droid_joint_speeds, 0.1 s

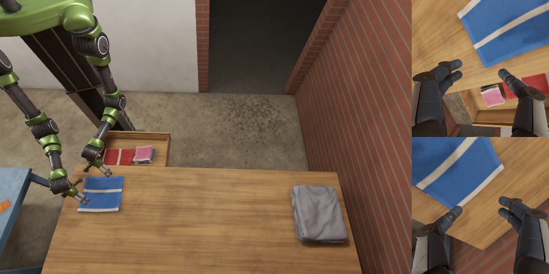R joints -10 20 70 -13 -104 -32, 597 -138 960, 30 18 -94, 70 63 35, 65, tips 0 -42 145, 12 40 147, -12 40 147. L joints -29 4 90 21 -94 68, 468 4 961, 35 12 -93, -70 -63 -34, 65, tips 0 42 145, 12 -40 146, -12 -41 146. Torso joints 835. Base. Camera 1064 483 2293, -44 14 -89, 29 96 0

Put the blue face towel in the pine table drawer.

[-0.09, 0.20, -0.20, -0.32, 0.00, -0.47, 0.48, 0.000, 0.000, 0.000, 0.000, 0.000, 0.000, 0.000, 0.000, 0.000, -0.06, 0.05, 0.04, 0.21, 0.19, 0.63, 0.48, 0.000, 0.000, 0.000, 0.000, 0.000, 0.000, 0.000, 0.000, 0.000, 0.000, 0.000, 0.000, 0.00]
